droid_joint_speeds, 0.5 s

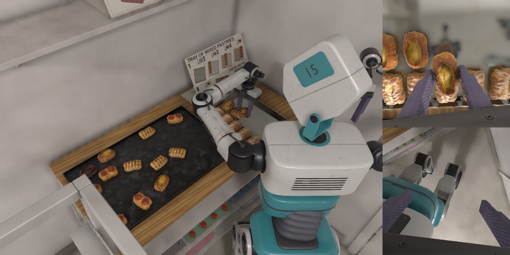R joints 149 52 -103 120 -31 97 -118, 240 -171 314, -14 13 -98, 15 -98 -15, 128. L joints 88 27 -82 80 -93 97 9, 530 142 81, -1 0 -100, -69 -73 1, 47. Torso joints 313. Base. Camera -651 423 1183, 70 -1 -72, -1 -100 0

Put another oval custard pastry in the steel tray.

[0.00, 0.00, 0.00, 0.00, 0.00, 0.00, 0.00, 0.00, -0.04, -0.20, -0.04, -0.24, -0.05, -0.08, -0.24, 0.64, 0.000, 0.000, 0.000, 0.000]
